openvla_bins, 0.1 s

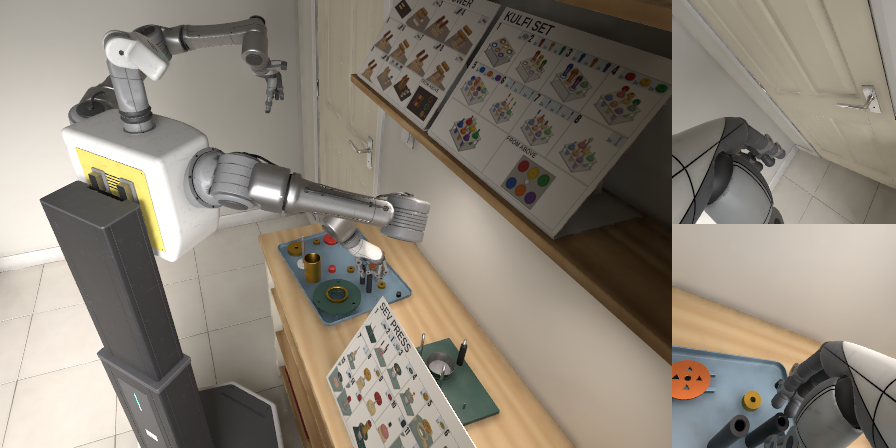R 109 162 1480, -1 81 59, 99 9 -12, 26, tips 15 29 134, 26 72 136, 7 72 136, -10 43 71. L -209 -414 1573, -1 81 59, -16 58 -80, 104, tips 9 10 133, 25 -112 135, 6 -113 135, -11 -113 131. Base. Camera 1083, 1 -81 -59

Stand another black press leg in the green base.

128 128 128 128 128 128 65 128 128 128 128 128 128 128 128 128 128 128 128 128 128 128 128 128 128 255 128 128 128 128 128 128 128 128 128 128 128 128 128 128 128
